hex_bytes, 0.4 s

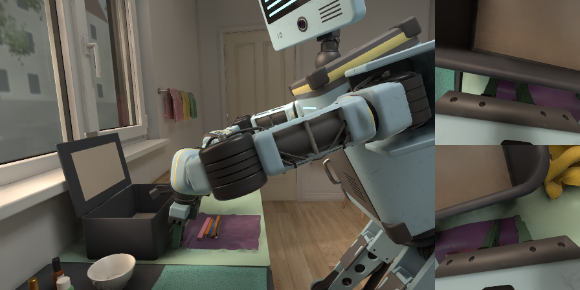R -103 372 910, -22 98 3, 17 1 99, 32. L -136 372 717, -22 98 3, 13 0 99, 32. Base. Camera 389, -1 14 99, 100 5 0

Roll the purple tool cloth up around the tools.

8037FF844800800800B57802800848800800800B4E800800800
